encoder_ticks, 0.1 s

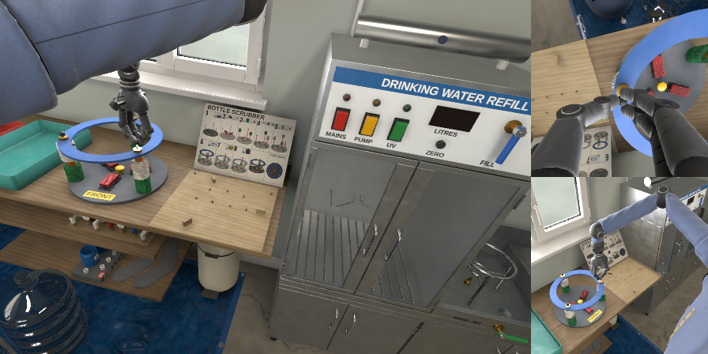R joints 104 38 -115 104 -72 7 92, 757 -218 248, -1 -1 -100, 47 88 -1, 0, tips 0 -12 176, 15 9 177, -15 13 178. Torso joints 827. Base. Camera -155 -596 760, 82 -8 -57, -1 -99 11
3234,2477,743,3229,1223,2129,3100,0,0,-12,176,15,9,177,-15,13,178,827,0,0,2048

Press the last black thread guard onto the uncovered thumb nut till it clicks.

3233,2477,745,3235,1223,2128,3106,0,0,-5,173,15,6,176,-15,6,175,827,0,0,2048
